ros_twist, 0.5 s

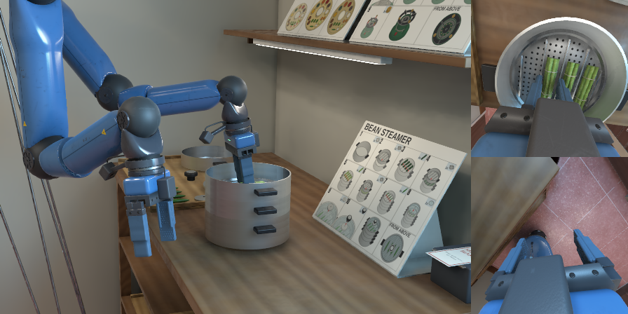R 251 -516 150, 9 -15 -98, -60 -80 7, 94. L 554 -136 145, 17 0 -99, 2 -100 0, 31. Base. Camera 39 -1585 559, 31 92 -23, 95 -32 1

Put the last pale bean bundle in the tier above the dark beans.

right_twist: {linear: {x: 0.000, y: 0.000, z: 0.000}, angular: {x: 0.00, y: 0.00, z: 0.00}}
right_gripper: {position: 0.094}
left_twist: {linear: {x: -0.011, y: 0.063, z: 0.105}, angular: {x: 0.00, y: 0.00, z: 0.00}}
left_gripper: {position: 0.031}
cmd_vel: {linear: {x: 0.000, y: 0.000}, angular: {z: 0.000}}
